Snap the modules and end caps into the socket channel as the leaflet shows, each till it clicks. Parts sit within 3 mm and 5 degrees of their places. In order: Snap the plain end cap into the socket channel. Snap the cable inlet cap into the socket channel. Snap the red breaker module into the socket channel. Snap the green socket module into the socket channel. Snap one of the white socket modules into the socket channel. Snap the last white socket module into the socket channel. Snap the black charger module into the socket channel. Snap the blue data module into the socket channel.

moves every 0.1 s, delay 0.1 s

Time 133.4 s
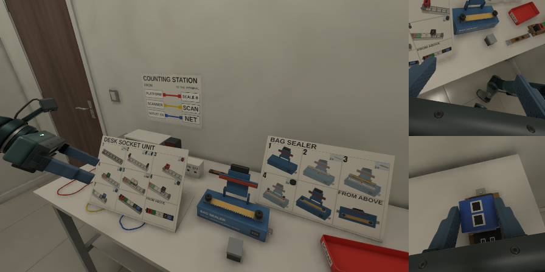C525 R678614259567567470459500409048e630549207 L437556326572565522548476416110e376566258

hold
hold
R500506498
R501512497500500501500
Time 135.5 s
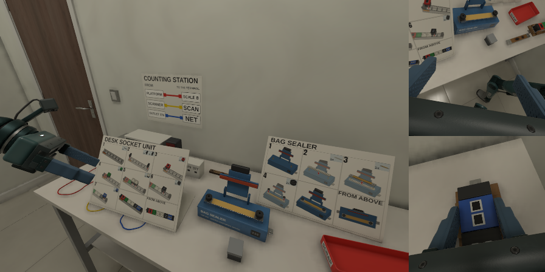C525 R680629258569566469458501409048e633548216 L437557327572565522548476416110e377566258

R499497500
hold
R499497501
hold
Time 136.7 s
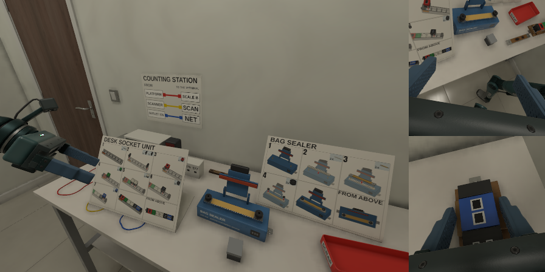C525 R679629258566568469458499409062e632547215 L437556326572565522548476416110e376566258

R501499499
R501494500
R500487500
R500482500
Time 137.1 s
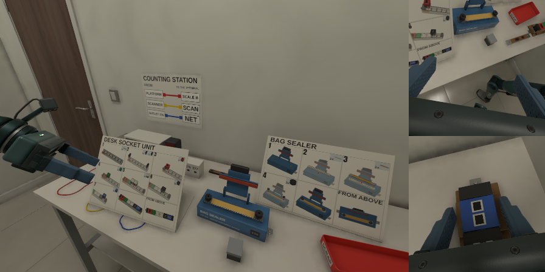C525 R679627258566568469458499409062e632547214 L437556326572565522548476416110e376566258

R500478499e496500488
R499469495e493497479 Le500500500
R498460489e489493473
R496456477e484490466
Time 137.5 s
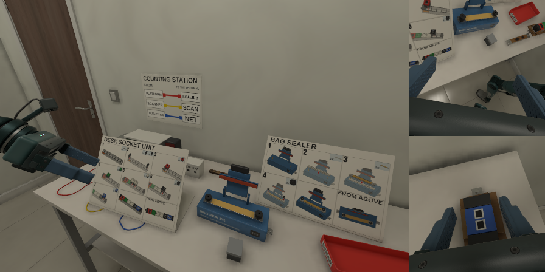C525 R679616257566568469459499409062e630546208 L437556326572565522548476416110e376566258

R494457468e479488461
R494461465e476487461
R495466467e476488466
R496476476
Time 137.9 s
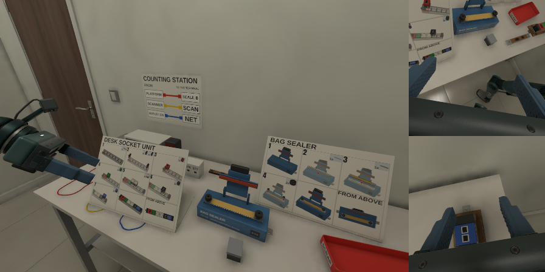C525 R677599244566568470459499409062e622541193 L437557326572565522548476416110e376566258

R497484485
R499493493
R500498497
hold
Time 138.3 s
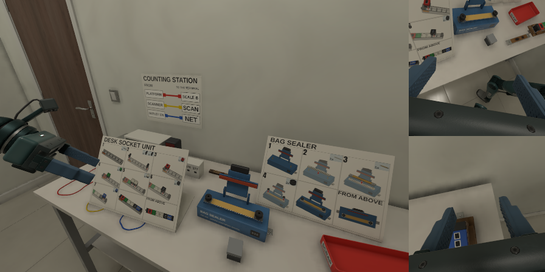C525 R676593238566568470459499409062e616538185 L437557326572565522548476416110e376566258

hold
hold
hold
hold
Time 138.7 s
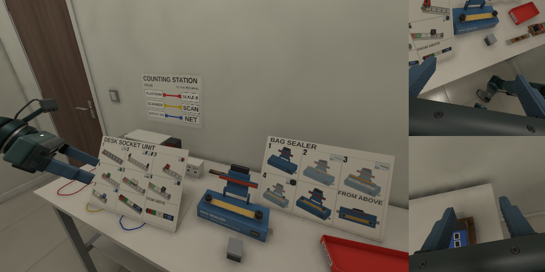C525 R676593238566568469459499409062e616538185 L437557326572565522548476416110e376566258

hold
hold
hold
hold
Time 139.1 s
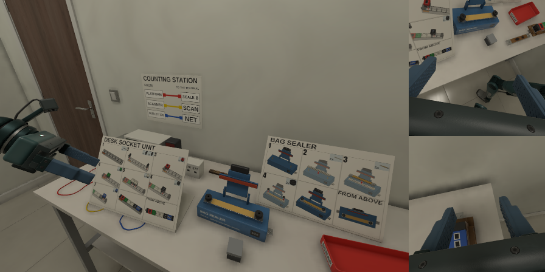C525 R676593238566568469459499409062e616538185 L437557326572565522548476416110e376566258

done
